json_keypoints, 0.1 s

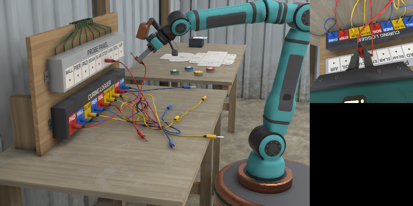R 644 35 255, 72 -13 -68, 18 98 1, 15. Camera 594 1914 637, -1 -95 -30, -100 1 -1
{"arm": {"points": [557.4, 50.9, 336.4, 640.6, 18.4, 254.4, 646.9, 52.5, 254.7]}}

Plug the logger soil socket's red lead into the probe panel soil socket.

{"arm": {"points": [572.7, -10.0, 341.6, 653.8, -43.1, 258.5, 660.0, -16.9, 258.5]}}
